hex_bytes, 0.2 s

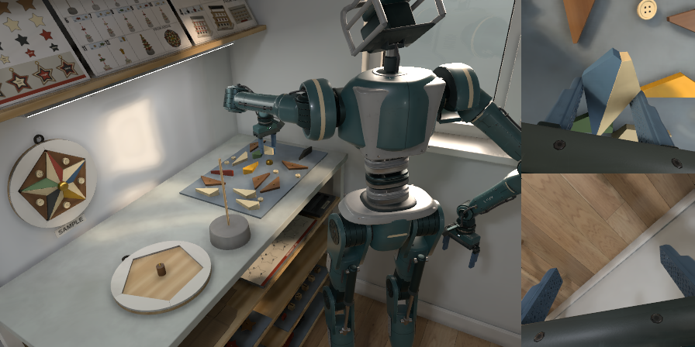R 676 1070 1191, -2 100 0, -44 -1 90, 110. L -26 756 1600, 0 100 1, -83 1 -56, 52. Base. Camera 1700, -4 48 88, 100 8 0

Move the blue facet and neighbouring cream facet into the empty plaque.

80080080080080080000085BAB17E77FC8088C7939800800800
